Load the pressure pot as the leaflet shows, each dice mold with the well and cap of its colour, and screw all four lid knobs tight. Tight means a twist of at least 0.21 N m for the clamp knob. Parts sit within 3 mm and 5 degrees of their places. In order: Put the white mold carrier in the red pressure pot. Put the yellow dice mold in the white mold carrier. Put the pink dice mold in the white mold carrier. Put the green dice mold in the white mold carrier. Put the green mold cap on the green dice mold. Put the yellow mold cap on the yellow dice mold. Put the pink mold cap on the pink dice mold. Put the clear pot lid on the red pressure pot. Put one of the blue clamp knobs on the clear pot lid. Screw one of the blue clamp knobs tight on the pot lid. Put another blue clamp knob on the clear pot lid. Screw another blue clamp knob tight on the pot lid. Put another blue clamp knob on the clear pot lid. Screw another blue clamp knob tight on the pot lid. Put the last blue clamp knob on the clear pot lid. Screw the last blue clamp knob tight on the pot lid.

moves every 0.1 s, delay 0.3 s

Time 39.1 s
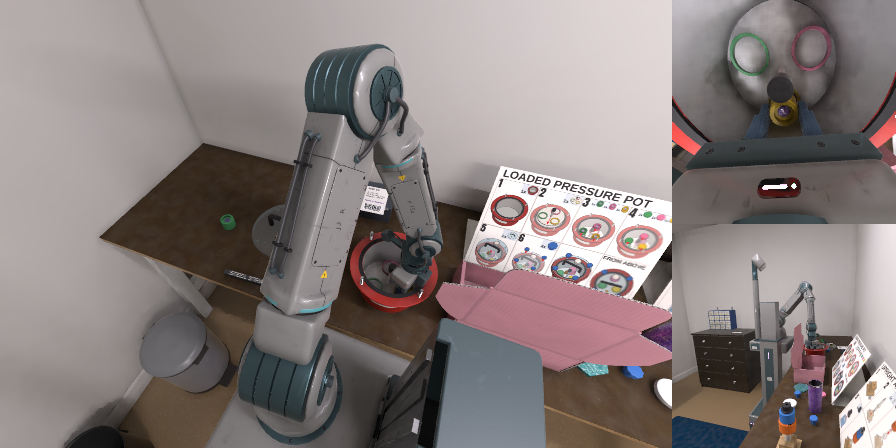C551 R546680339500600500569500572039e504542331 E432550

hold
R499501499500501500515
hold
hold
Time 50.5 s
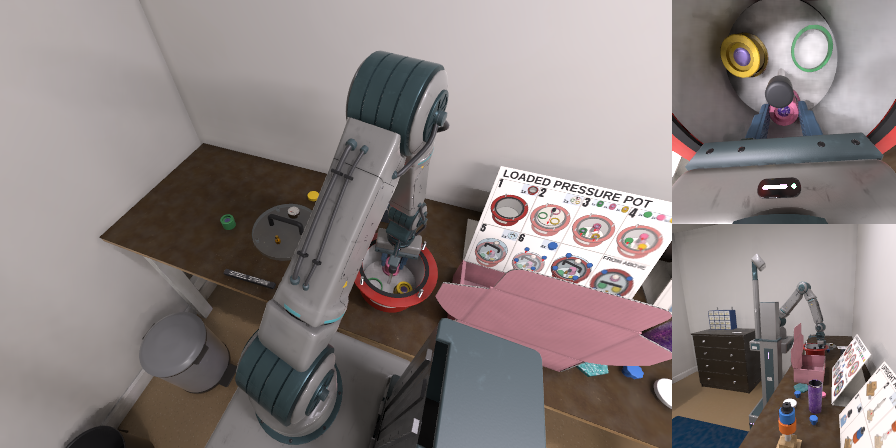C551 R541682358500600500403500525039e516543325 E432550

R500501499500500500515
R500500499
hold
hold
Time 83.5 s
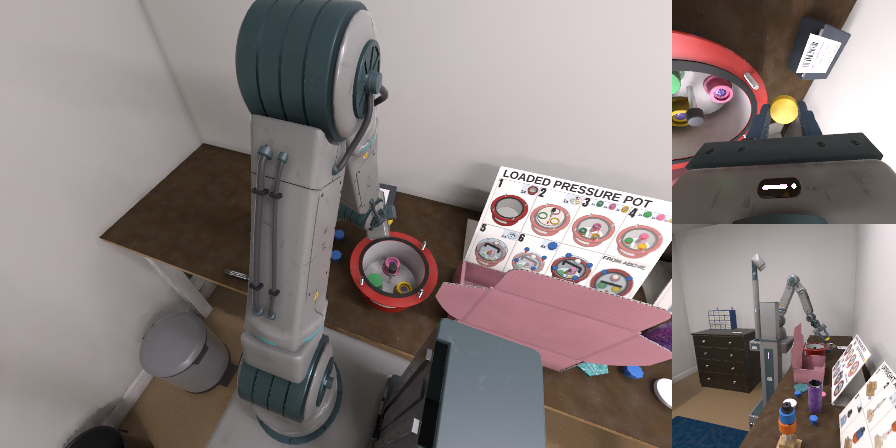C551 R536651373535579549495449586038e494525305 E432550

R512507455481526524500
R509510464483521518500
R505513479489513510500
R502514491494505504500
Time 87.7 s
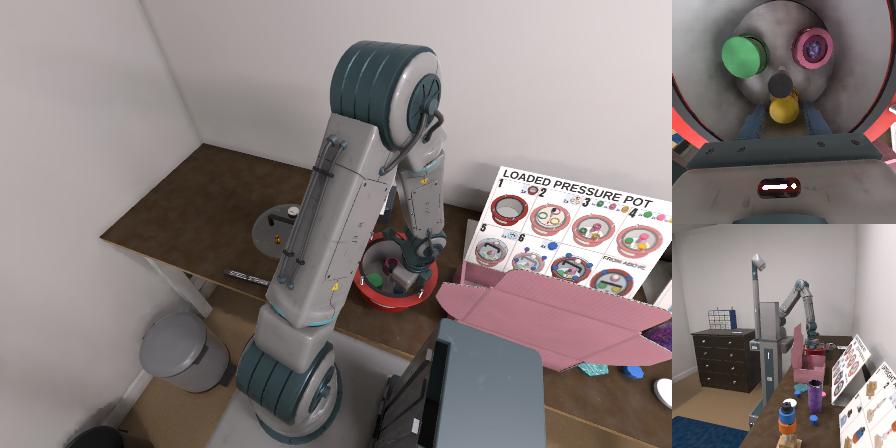C551 R546677338500600499570501571054e511538321 E432550

R501462507505488494500
R503469516509478488500
R503475523512469483500
R503479527512463478500
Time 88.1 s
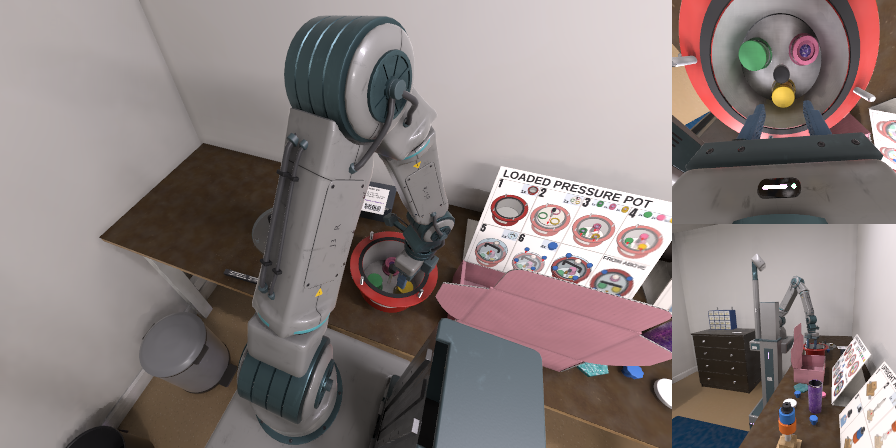C551 R546662339502600502568498574054e500529312 E432550

R502481529511462475500
R501482529508462473500
R499483527505463473500
R495486529502463473500
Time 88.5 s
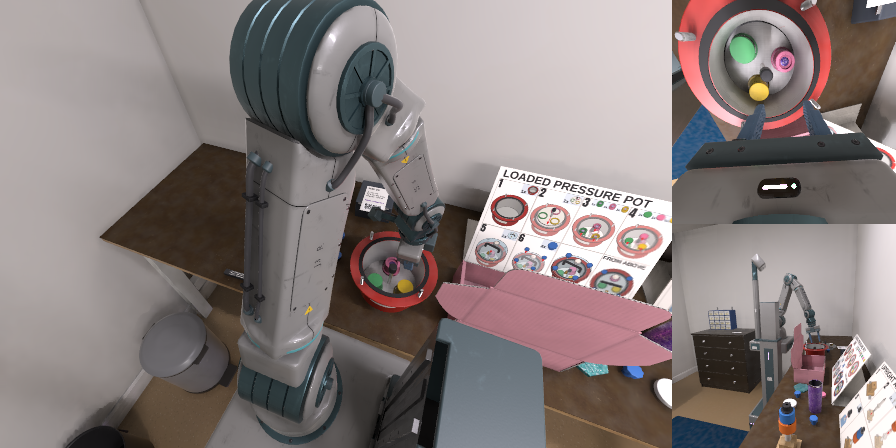C551 R548651348520596521529474592054e494523299 E432550

R491488530499462472500
R488491529495462473500
R487494527491462474500
R487498526489462474500
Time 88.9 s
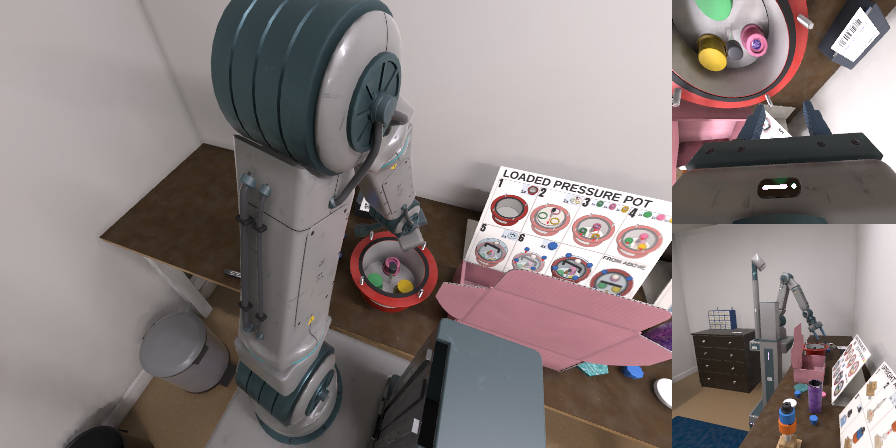C551 R547643361537582544465469588054e494522293 E432550

R486500526488462473500
R486502525487462473500
R486504525485462474500
R487504526485463475500
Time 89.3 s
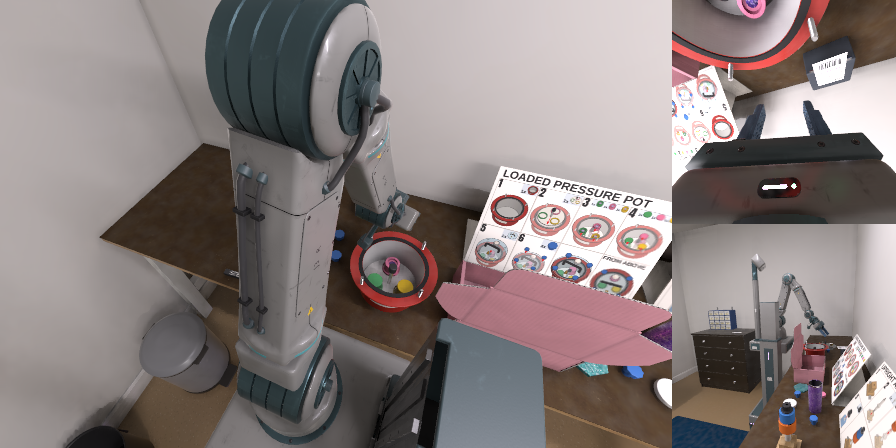C551 R542641374538574556416502555054e491523298 E432550

R486505527485463476500
R486506525486466478500
R488505522488471482500
R491504515492479487500
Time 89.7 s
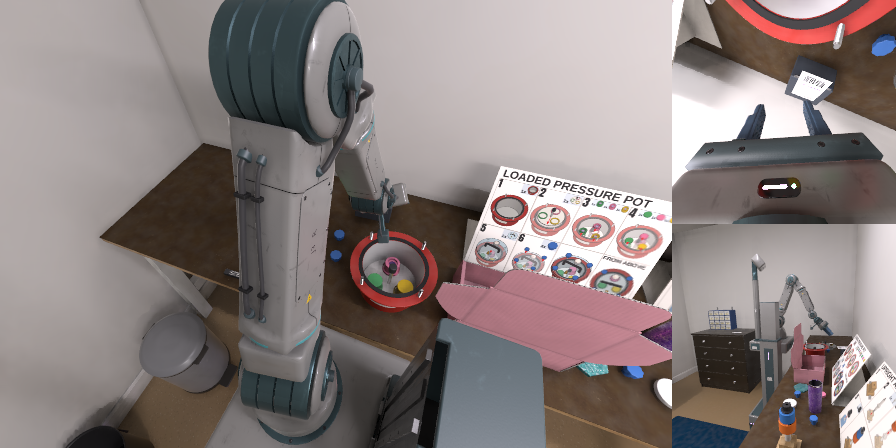C551 R537642385532573560409542498054e489525306 E432550

R495502508495487492500
R496502503498493497500
hold
R500500499500500500500
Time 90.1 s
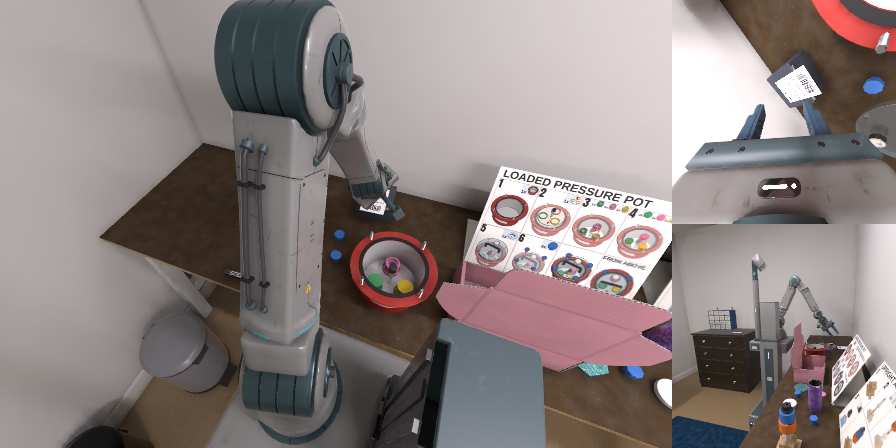C551 R533644395526576559433559454054e487527312 E432550

hold
hold
R499501498
hold
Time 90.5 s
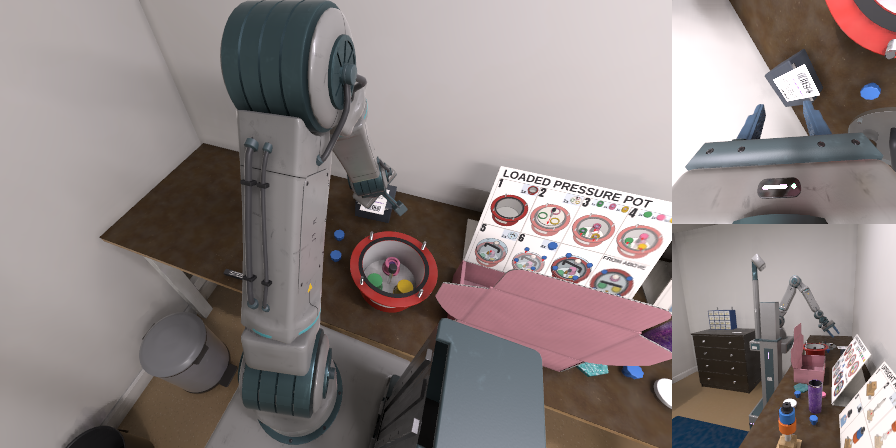C551 R532644396525577559438559449054e488528312 E432550

R498499499
R499492499e504497512
R499483498e504489512
R499477498e505483511
R499476498e506483509
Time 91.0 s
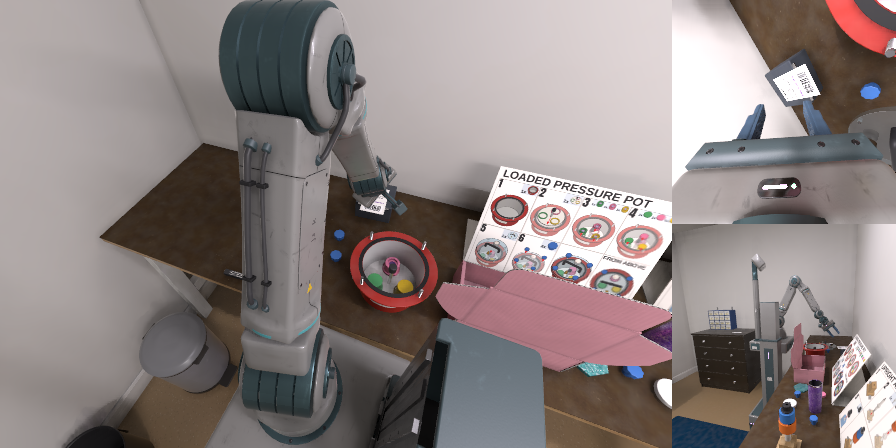C551 R532644396525577559438559449054e488528312 E432550

R499478499e506484511
R499484499e506487516
R499493499e506495517
hold
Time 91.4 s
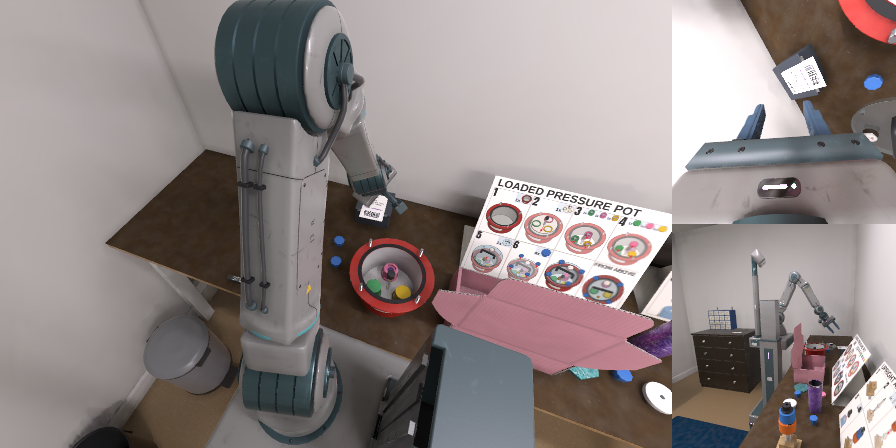C551 R532642396525577559438559449054e488528311 E432550

hold
hold
hold
hold
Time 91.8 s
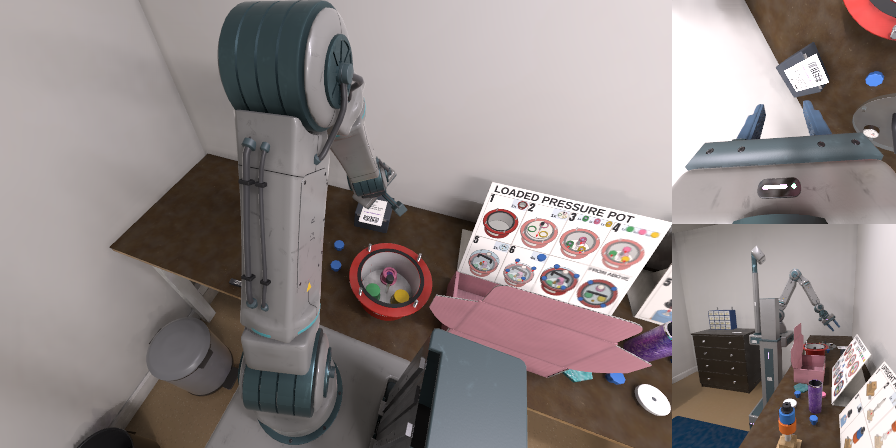C551 R532644396525577559438559449054e488528313 E432550

B495500501
B486500502
B475500503
B465500504
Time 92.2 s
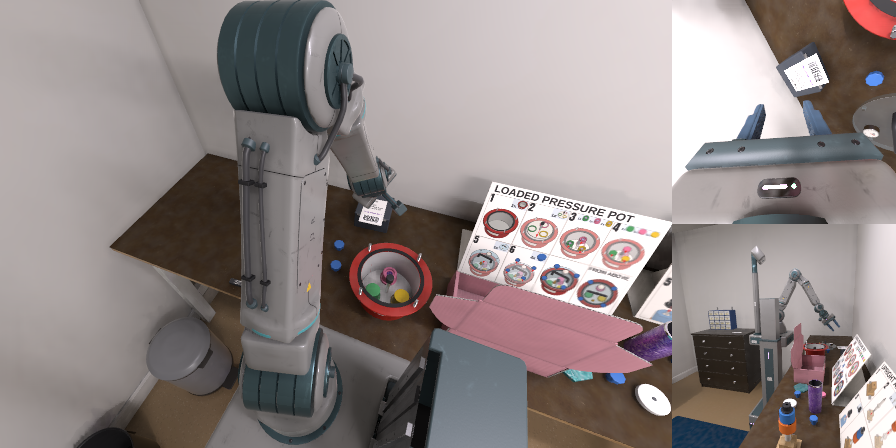C551 R532644396525577559438559449054e488528312 E432550

B455500505
B447500507
B440500508
B435499510
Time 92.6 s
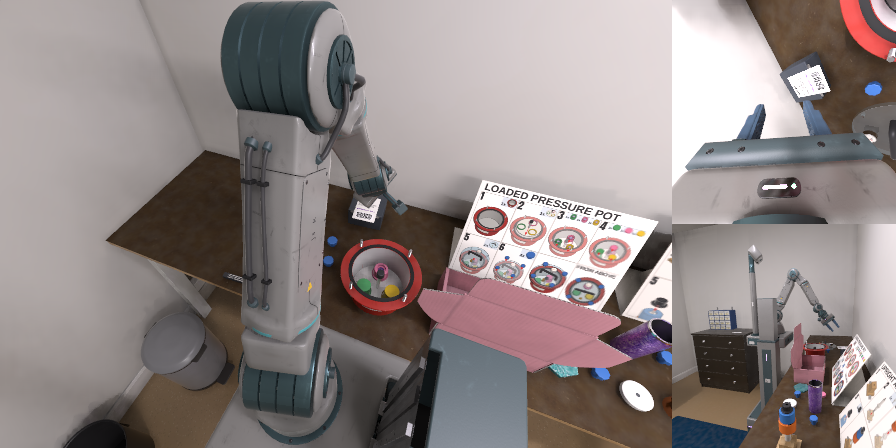C550 R534643398525577559438560449054e490528316 E432550

B432499510
B431499509
B430499511
B433499510
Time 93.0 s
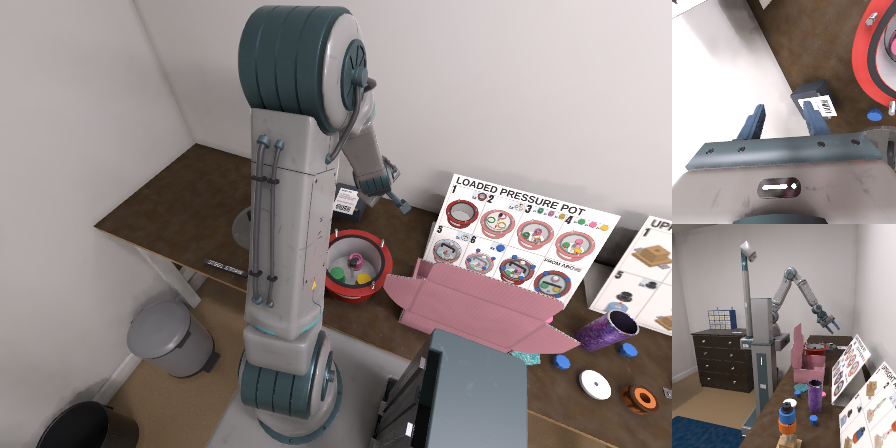C550 R537644400525577559438559449054e493529319 E432550

B438500508
R491497494 B444500507
B451500506
B459500506
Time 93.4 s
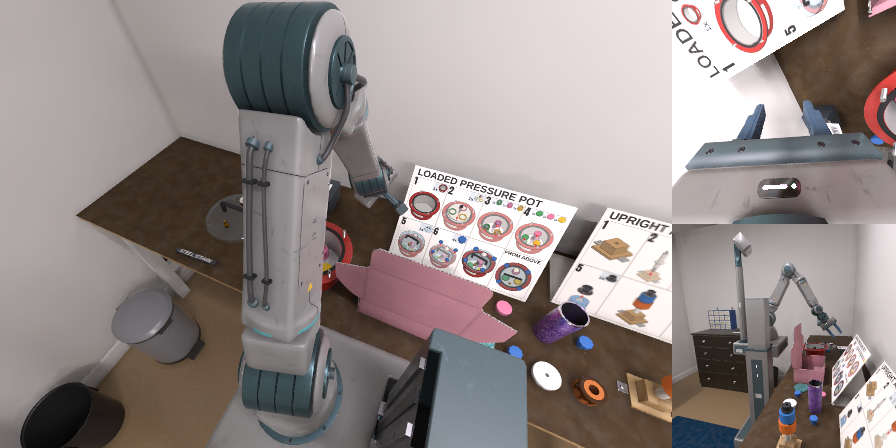C551 R532644397524577559437559449054e485528314 E432550

B469500504
B480500503
B491500501
B498500496
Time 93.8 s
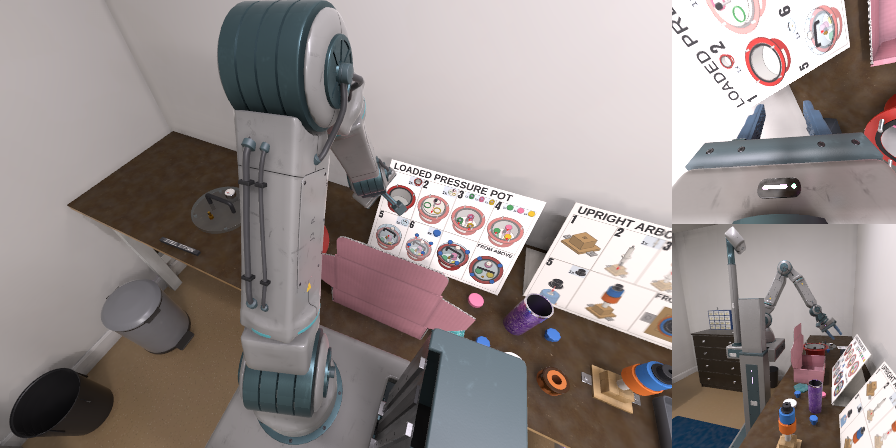C551 R532644396525577559437559449054e485528313 E432550

B501500487
B502500476
R500501498 B502500464
B502500453
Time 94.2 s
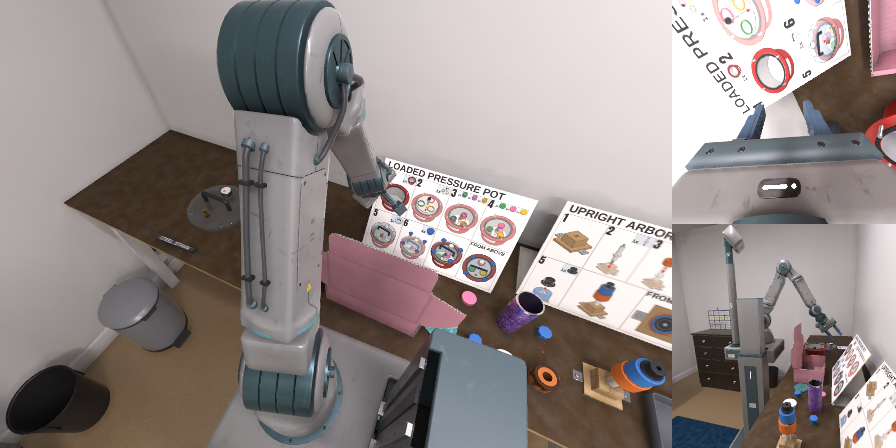C551 R532644396525577559438559449054e487527312 E432550

B502500444
R500500498 B503500437
B504500431
B504500425
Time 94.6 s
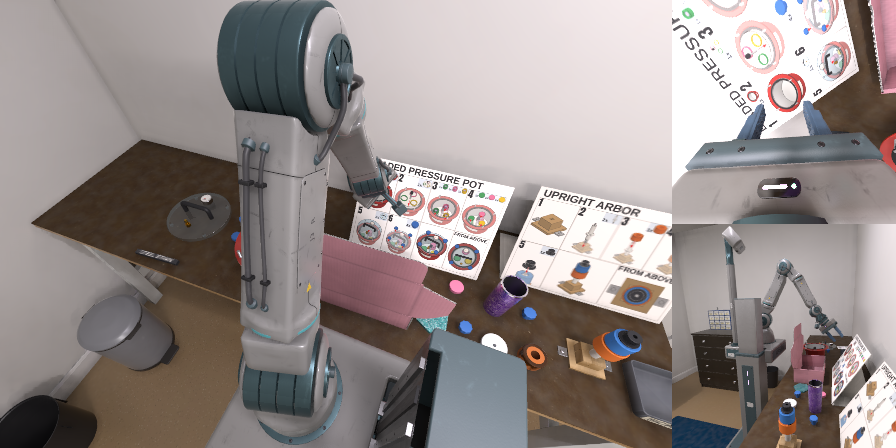C551 R532644396525577559438559449054e487527312 E432550

R499501499 B504500420
B504500418
R500501498 B504500417
B504500418
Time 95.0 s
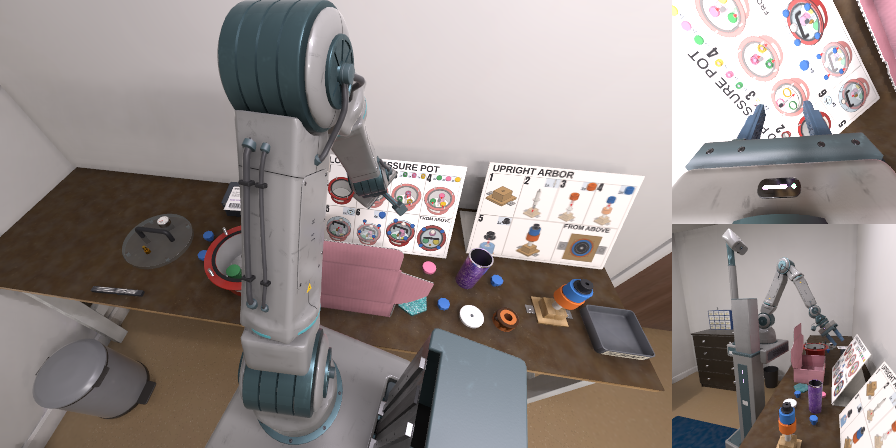C551 R532644396525577559438559449054e487527312 E432550

B504499421
B503500425
B503500426
B503499435
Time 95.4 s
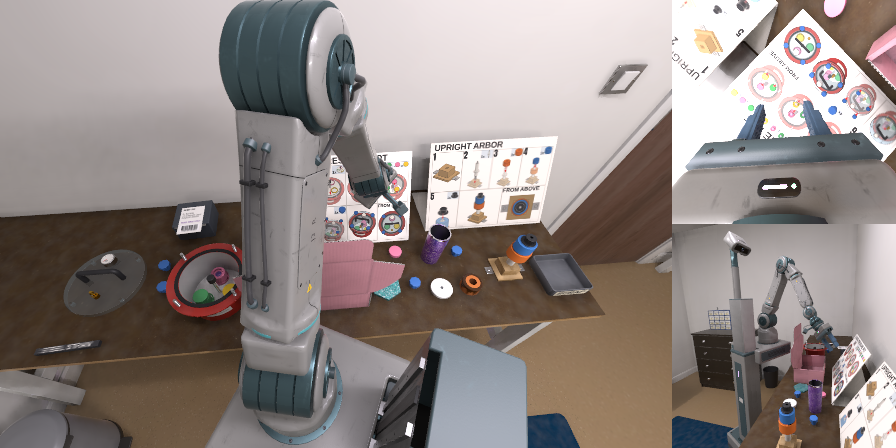C551 R533644396525577559438559449054e488528312 E432550

B502499445
R498499498 B502499456
B502499467
R503500500 B502499478
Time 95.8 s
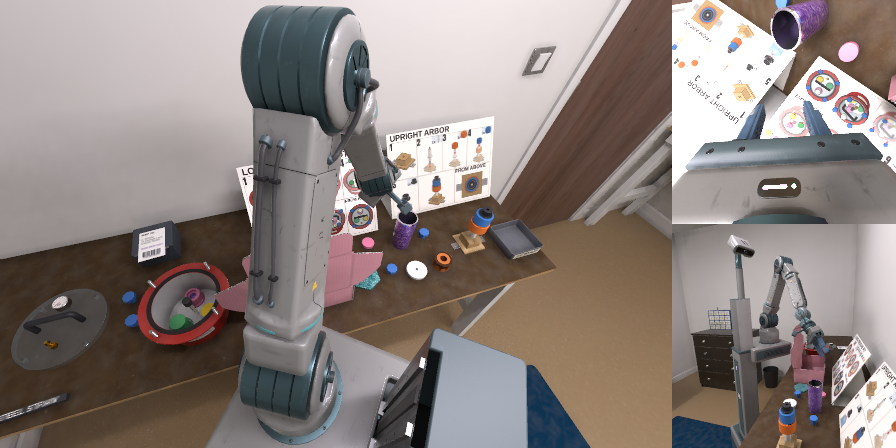C551 R537645399525577559438559449054e495529317 E432550

B501499488
R500500499
R501499498
hold
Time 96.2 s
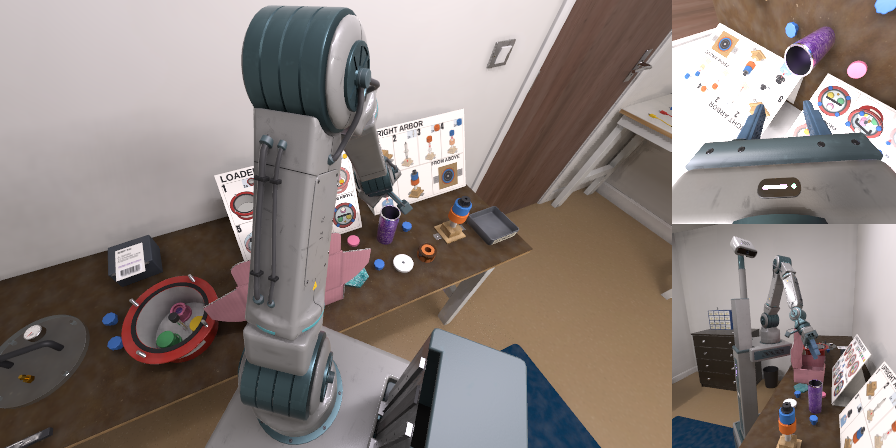C550 R537644399525577559438559449054e497529318 E432550

hold
hold
E503500
E521500
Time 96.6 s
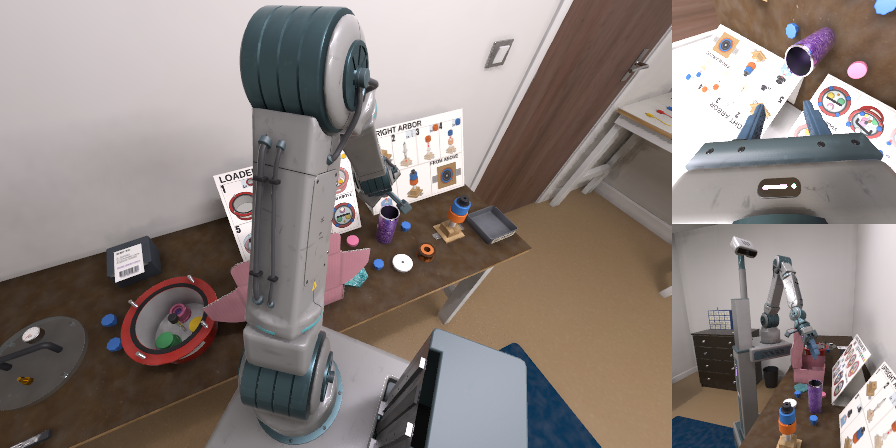C550 R537644400525577559438559449054e497529318 E432550

E549500
E573500
E579500
E561500
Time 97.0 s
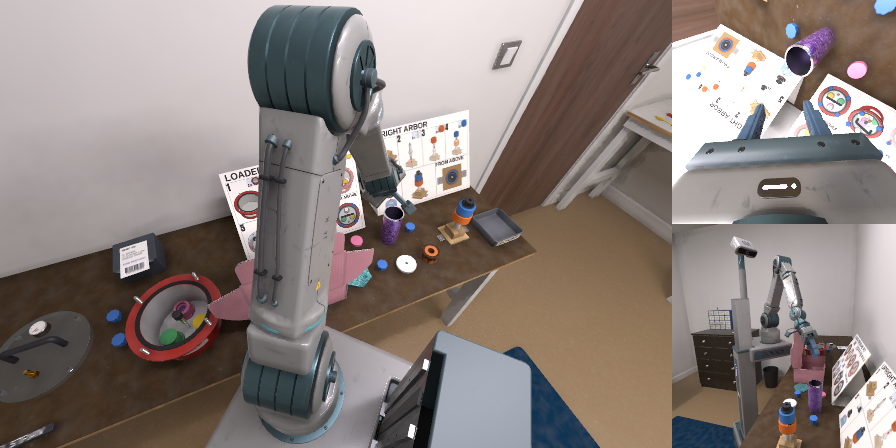C550 R544644398527577558436559452054e501529318 E434550

hold
hold
hold
hold
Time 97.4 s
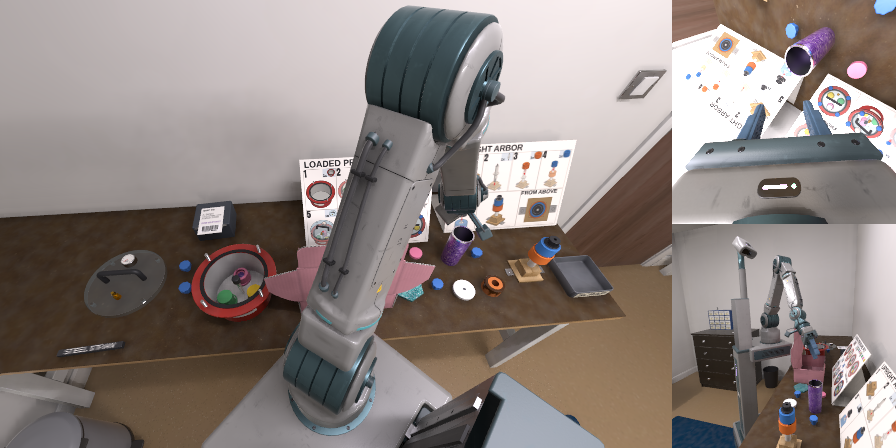C550 R591644378543577547424559473054e527529314 E451550

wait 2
R500505502502501501500
R498512505505503502503
R495523510508506504500
R491534515510509507504
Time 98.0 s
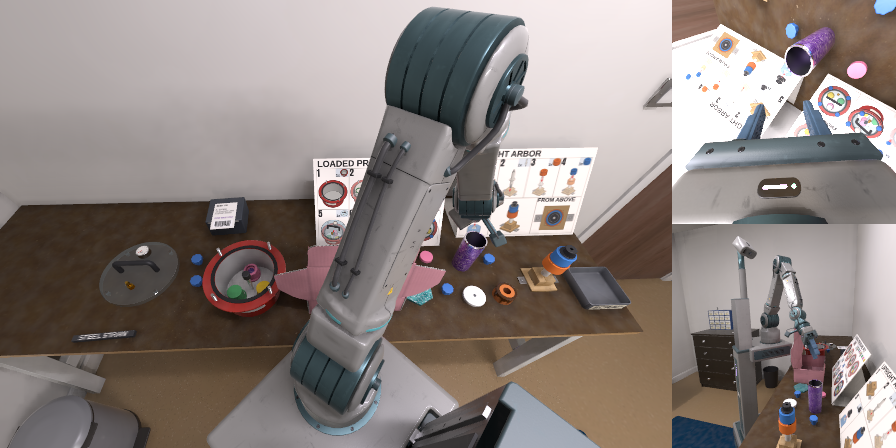C550 R596644375545577546424559475054e529529313 E453550

R485544518510512511500
R480550519508514515500
R481550517502512514500
R485546512496509512500
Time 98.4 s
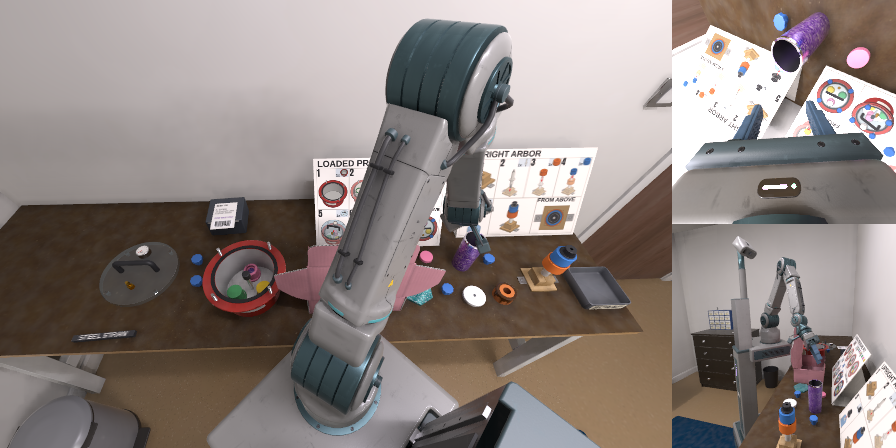C550 R593652379544574550419557488061e531534322 E453550

R488538503489506514500
R490531493484506518503
R492525486480508521500
R491524483478509523500
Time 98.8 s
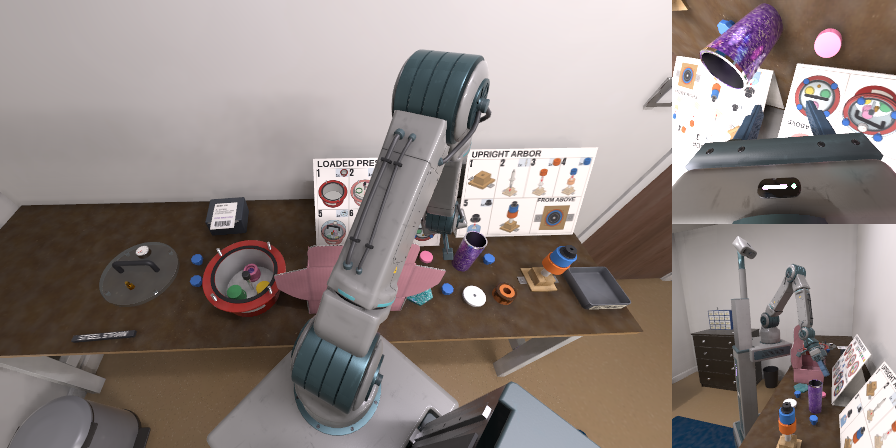C550 R585673387538580546409541505061e536545336 E453550

R491524484479508521500
R493525485481506517500
R495522490488504511500
R498517495495502505500
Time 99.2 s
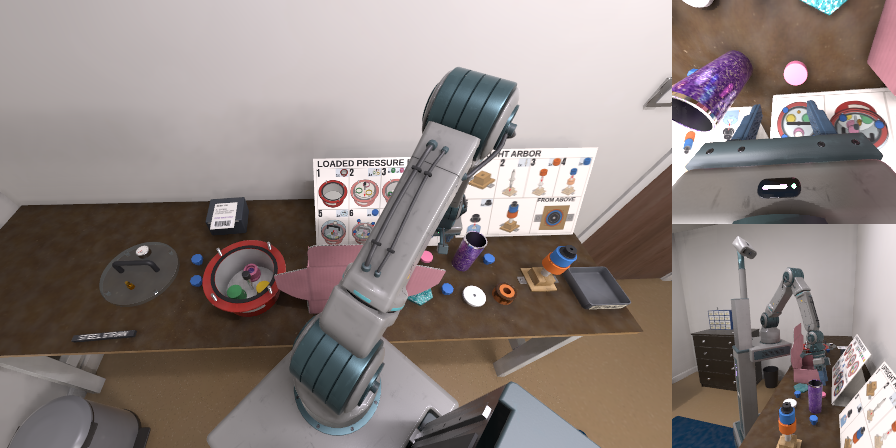C550 R581684383516597519402515509064e548551334 E453550

R501510497
R501504499
hold
hold
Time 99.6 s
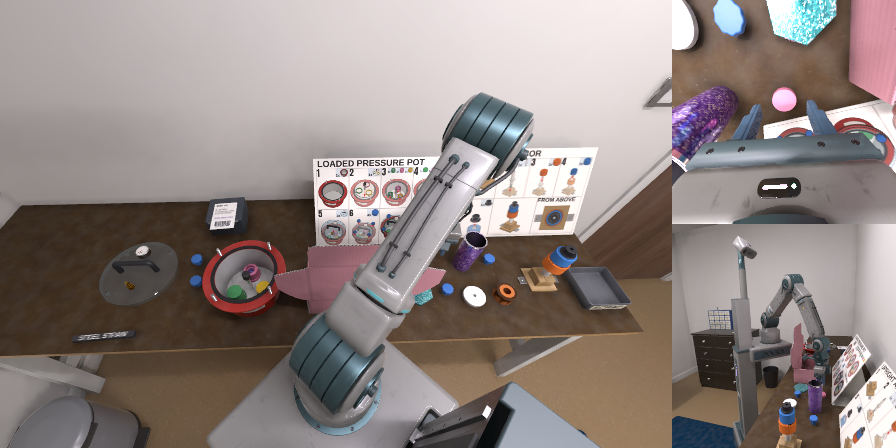C550 R578693378500600500401500514064e556560336 E453550

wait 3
R502501499
R502500500
R502500500
hold
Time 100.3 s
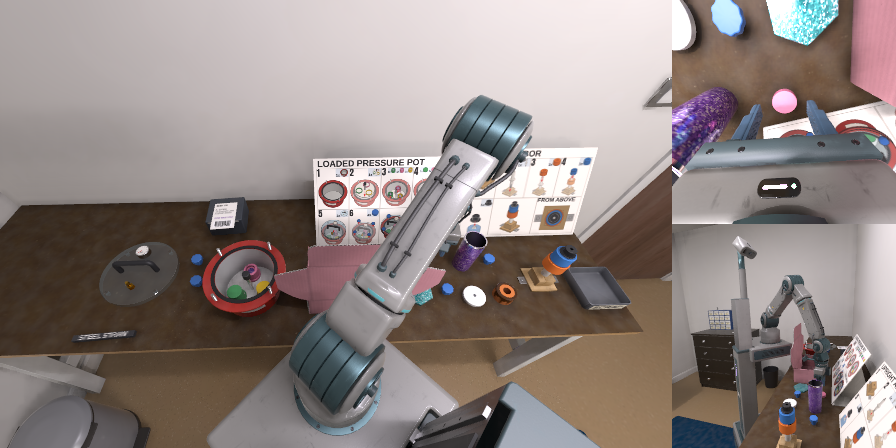C550 R578694378500600500401500514064e557560337 E453550

hold
R500505500
R500510501
R500516501
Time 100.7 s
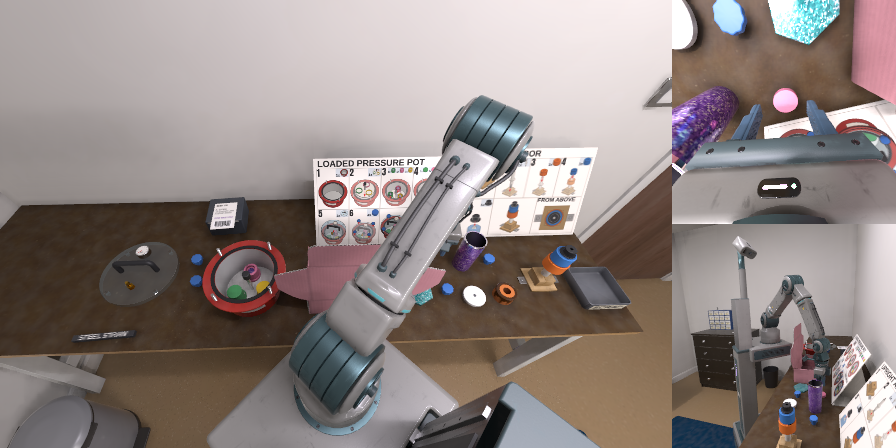C550 R579694379500600500401500514064e557560337 E453550

R501520501
R501517501
R501512500
R501506499
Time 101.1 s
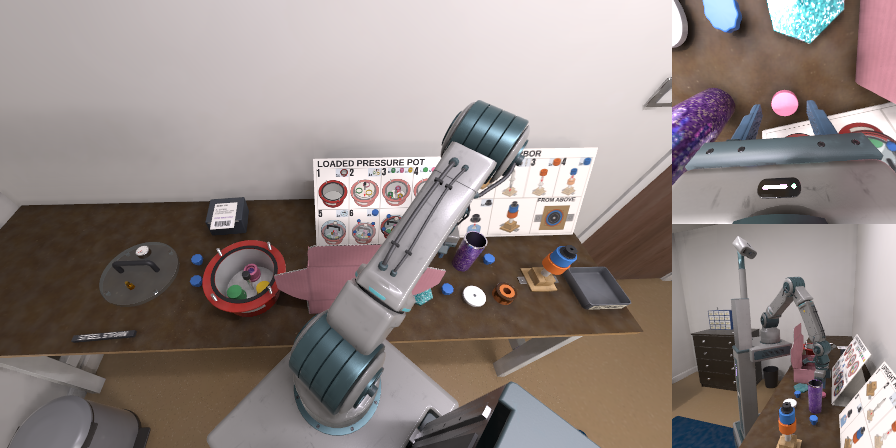C550 R579698379500600500401500514064e557563338 E453550

hold
hold
R500501499500500500460
R500501499500500500460
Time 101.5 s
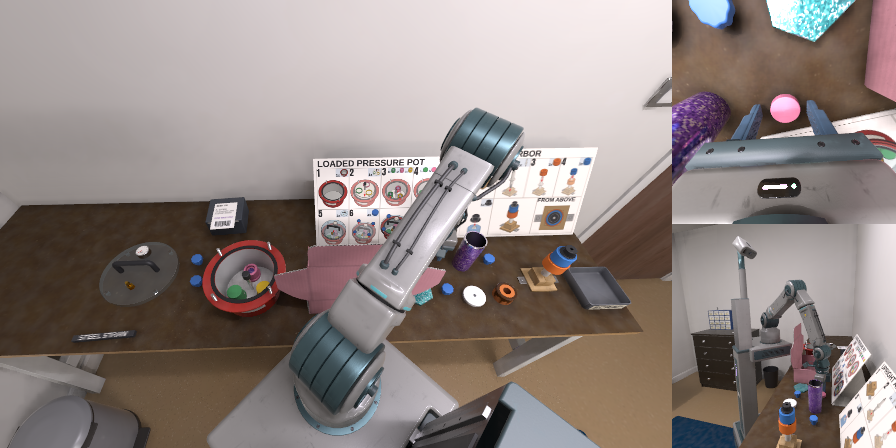C550 R579702380500600500401500514064e559567340 E453550

R500501499500500500460
R501501499500500500490
R501501499500500500490
R501501499500500500490
R500501500500500500490
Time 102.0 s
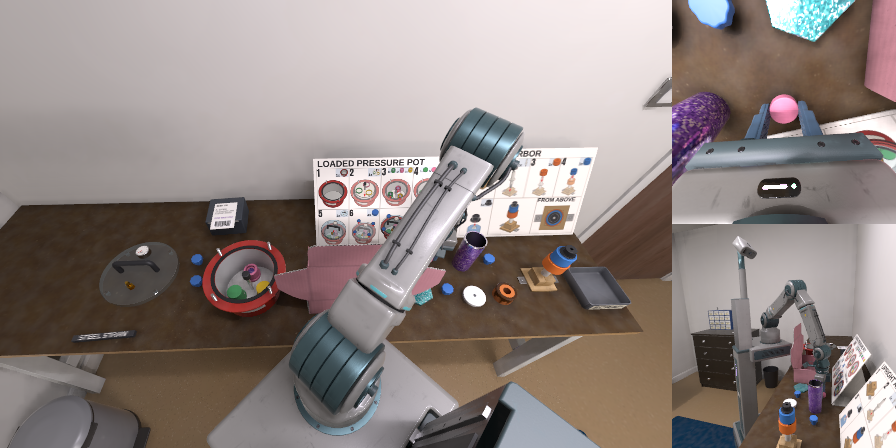C550 R579702379500600500401500514039e558567340 E453550

hold
hold
R501500499
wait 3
R501494499
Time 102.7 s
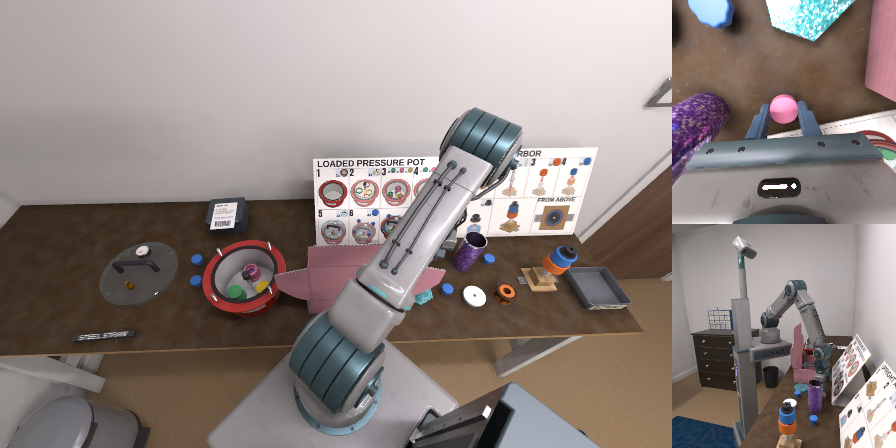C550 R579702380500600500401500514039e558567341 E453550

R500485500501500500500
R494471502504500498500
R485460506509499495500
R470457512516498490500
R456460516522498487500
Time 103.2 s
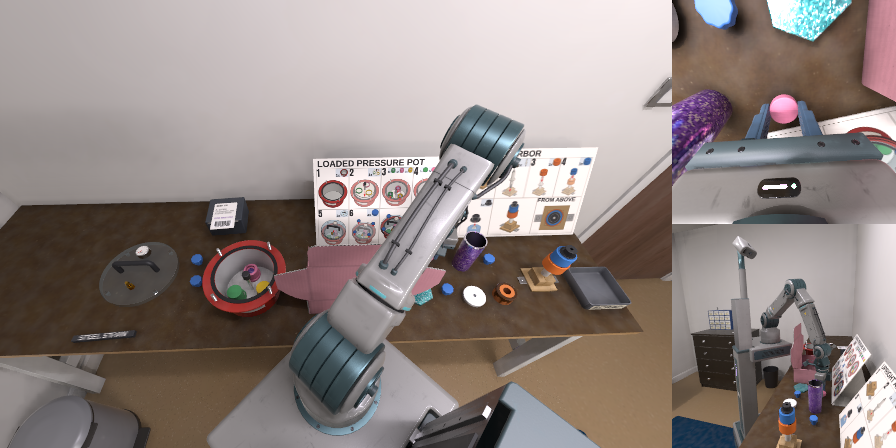C550 R579699380500600501401500514039e558564339 E453550

R446465517524497487500
R442469514523497489500
R440473509519496493500
R438476505515495496500
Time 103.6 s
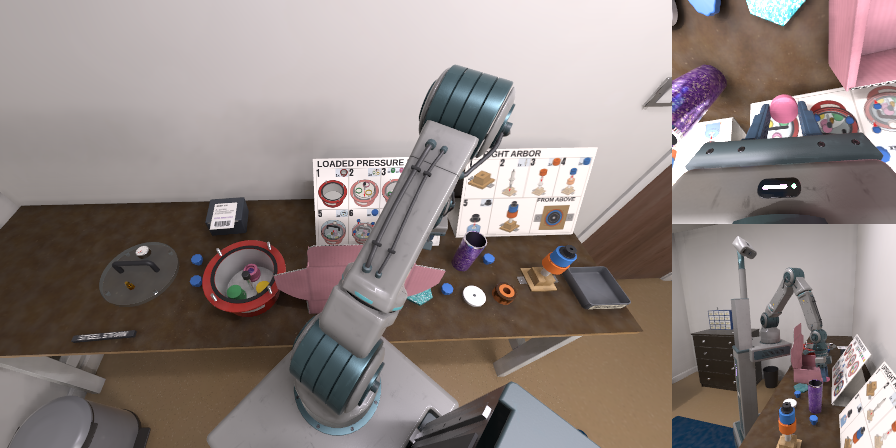C550 R567682385513597522401510513039e541547335 E453550

R436480500510493501500e457486490
R435483495506492505500e470487485
R434485492503491508500e478488483
R431488491500490510500
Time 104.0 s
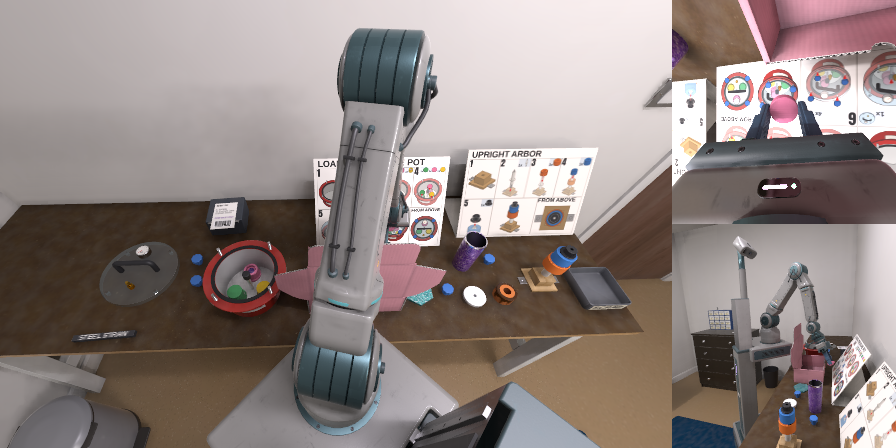C550 R541670390521584549402518511039e515537334 E453550

R430490489498489511500
R430491488496489512500
R430493486494489511500
R431495484492490509500
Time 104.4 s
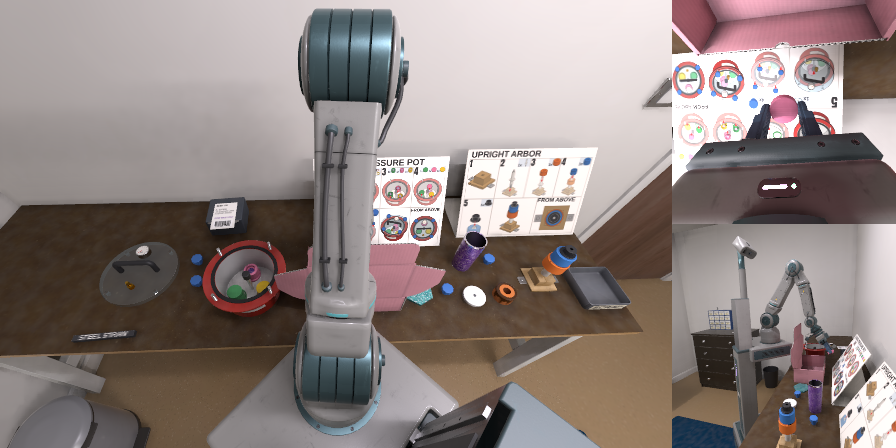C550 R512663389507583556400509500039e507531326 E453550

R433497481489492506500
R437499478486494503500
R446501478485496500500
R455503478485498497500
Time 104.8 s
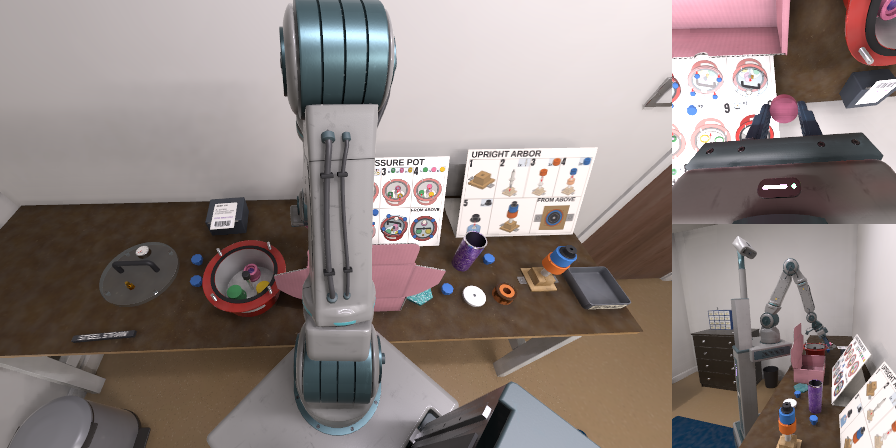C550 R482660383487586549401493485039e502528320 E453550

R456506475483499494500
R454508472481500491500e445515500
R457513472481501490500e448520507
R465518475484501490500e454524513
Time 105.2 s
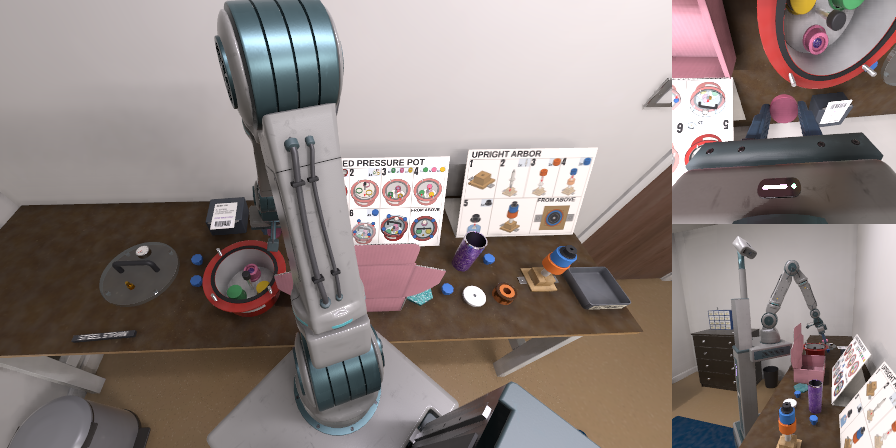C550 R458660375484594529402489482039e488528316 E453550

R479519484490500494500
R492517493496500498500
R499510498
R501504499
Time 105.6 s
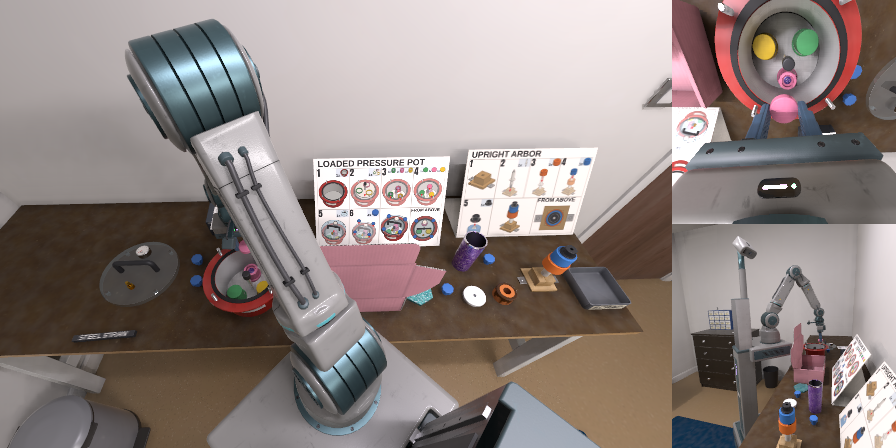C550 R441665365498600504401499485039e469533316 E453550

R501501499
hold
hold
hold
